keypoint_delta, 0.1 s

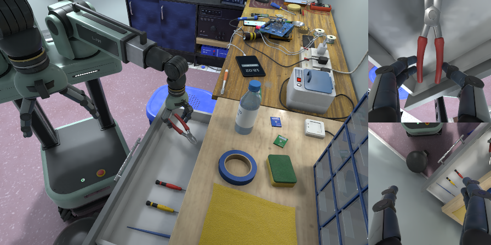R -280 392 383, 0 100 0, 89 0 46, 126, tips 0 -75 146, 12 74 147, -12 74 147. L -24 662 643, 0 100 0, -82 0 -57, 47, tips 0 32 145, 12 -32 146, -12 -32 146. Camera 1402, 0 72 69, 100 0 0

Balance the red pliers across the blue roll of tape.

R500500500 L501438501512500506487501490t500472491i500522494m500522494
